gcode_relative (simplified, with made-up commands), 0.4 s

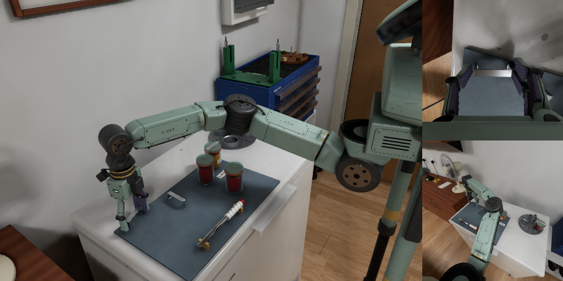R 784 292 31, 0 0 -100, 8 -100 0, 77. Base. Camera 256 806 659, 40 -77 -50, -90 -43 -6

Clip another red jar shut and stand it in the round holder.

G91 G1 X-3.4 Y-3.3 Z13.1 A0.0 B0.0 C-0.2 S51.8
